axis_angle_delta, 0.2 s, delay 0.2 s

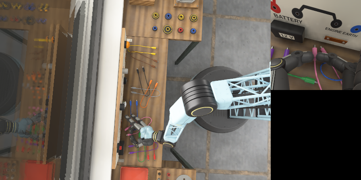R 809 270 40, 78 1 -62, 11 -99 12, 4, tips 0 -17 158, 30 114 166, 0 11 160, -30 110 168. Base. Camera 793 118 1467, 0 -9 -100, -100 -3 1

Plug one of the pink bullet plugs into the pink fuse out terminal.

position: -0.1 -0.6 3.4; rotation: 0.67 -0.32 -0.67 1.5; gripper: 0.0; thumb: 0.0 1.0 -0.6; index: 0.0 -0.5 0.3; middle: 0.0 -1.4 -0.8; ring: 0.0 -1.1 0.6
base: 0.0 0.0 0.0
